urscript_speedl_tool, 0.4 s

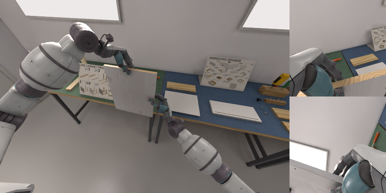R 48 510 472, -88 -40 27, 29 0 96, 20, tips 21 39 153, 34 82 155, 9 77 154. L -91 320 518, 41 91 -10, -23 0 -97, 12, tips 21 -41 153, 34 -73 155, 9 -74 155. Base. Head 2 46. Camera 1537, 0 72 69, 100 0 0

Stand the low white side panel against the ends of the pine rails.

speedl(in_tool([0.000, 0.000, 0.000, 0.00, 0.00, 0.00]), a=5) # right
rq_move(225) # right
set_thumb([0.001, 0.011, 0.000]) # right
set_index([-0.001, -0.003, -0.001]) # right
set_middle([0.000, 0.000, 0.000]) # right
speedl(in_tool([0.000, 0.000, 0.000, 0.00, 0.00, 0.00]), a=5) # left
rq_move(255) # left
set_thumb([0.000, 0.000, 0.000]) # left
set_index([0.000, 0.000, 0.000]) # left
set_middle([0.000, 0.000, 0.000]) # left
set_base([0.000, 0.000, 0.000])
set_head([0.00, 0.00])
